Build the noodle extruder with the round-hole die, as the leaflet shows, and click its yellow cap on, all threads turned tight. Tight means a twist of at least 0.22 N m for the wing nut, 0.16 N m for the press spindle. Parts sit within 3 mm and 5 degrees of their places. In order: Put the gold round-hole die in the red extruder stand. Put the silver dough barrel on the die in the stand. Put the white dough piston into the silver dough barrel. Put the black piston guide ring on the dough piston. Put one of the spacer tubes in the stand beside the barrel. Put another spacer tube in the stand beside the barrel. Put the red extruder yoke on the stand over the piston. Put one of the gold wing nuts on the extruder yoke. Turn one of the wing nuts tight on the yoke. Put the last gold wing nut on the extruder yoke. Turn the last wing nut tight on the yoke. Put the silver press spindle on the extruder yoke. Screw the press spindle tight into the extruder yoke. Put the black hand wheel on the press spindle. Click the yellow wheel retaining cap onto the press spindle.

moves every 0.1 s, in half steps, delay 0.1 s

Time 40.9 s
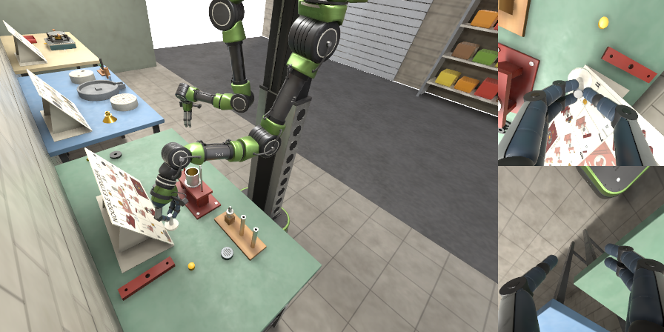C541 R418691572500600500503500400070t500456646i512543647m488543647e500627527 L441666379499600500451499413006t500511645i512488646m488488646e525625438

L507450620502512500500
L513452620502512500500
L520452618502512500500
L524452618500510500500
L528454618502510500500
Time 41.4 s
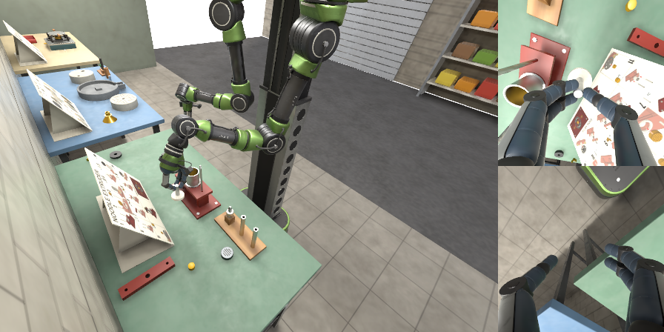C541 R418691572500600500503500400070t500456646i512543647m488543647e500627527 L443655405499600499444499417006t500511645i512488646m488488646e532628447

L530460618502510498500
L528470614502510498500
L526484606500510498500
L520508580500508500500
L514528550502506500500
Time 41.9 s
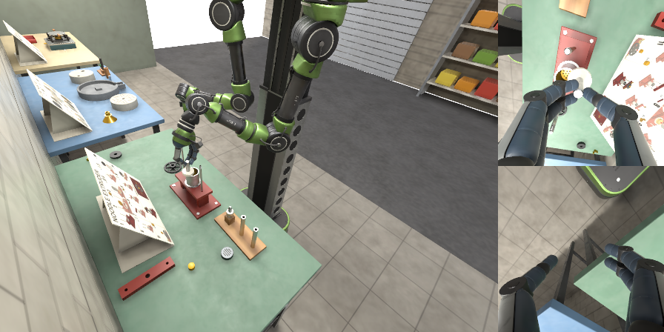C541 R418691572500600500503500400070t500456646i512543647m488543647e500627527 L449649430500600499438499422006t500511645i512488646m488488646e539629452

L508528524
hold
hold
hold
hold
